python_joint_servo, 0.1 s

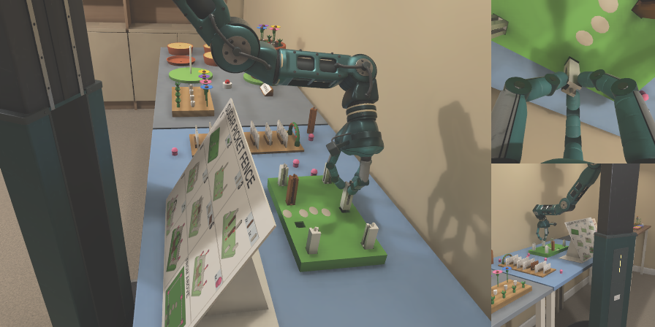R joints -25 31 54 -40 -85 -89, 535 137 98, 0 0 -100, -47 88 0, 16, tips 0 -16 152, 13 8 152, -15 9 152. Torso joints 822. Base. Camera 504 -611 559, -24 83 -51, 95 30 5
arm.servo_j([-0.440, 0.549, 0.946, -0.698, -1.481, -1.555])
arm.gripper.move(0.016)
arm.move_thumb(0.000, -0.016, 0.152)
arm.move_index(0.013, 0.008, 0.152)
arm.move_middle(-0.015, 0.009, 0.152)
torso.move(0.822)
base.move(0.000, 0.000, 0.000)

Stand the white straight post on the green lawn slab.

arm.servo_j([-0.437, 0.557, 0.920, -0.697, -1.453, -1.581])
arm.gripper.move(0.001)
arm.move_thumb(0.000, -0.007, 0.147)
arm.move_index(-0.002, 0.002, 0.144)
arm.move_middle(-0.001, 0.000, 0.144)
